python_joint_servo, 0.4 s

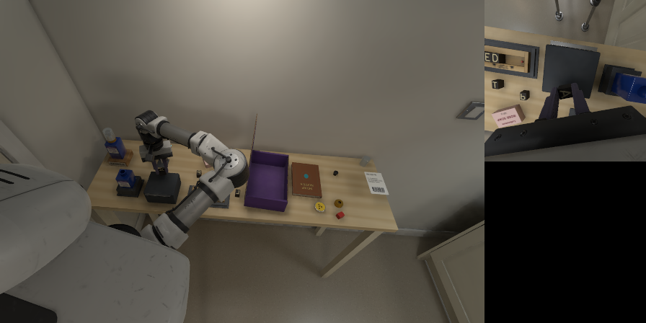R joints 36 105 -91 112 -70 91 41, 635 142 125, -15 -10 -98, -56 83 0, 25. Torso joints 665. Base. Camera 138 -285 927, 62 13 -78, 27 -96 6
arm.servo_j([0.622, 1.826, -1.587, 1.950, -1.219, 1.597, 0.717])
arm.gripper.move(0.025)
torso.move(0.665)
base.move(0.000, 0.000, 0.000)

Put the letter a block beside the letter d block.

arm.servo_j([0.712, 1.800, -1.577, 1.977, -1.215, 1.582, 0.973])
arm.gripper.move(0.000)
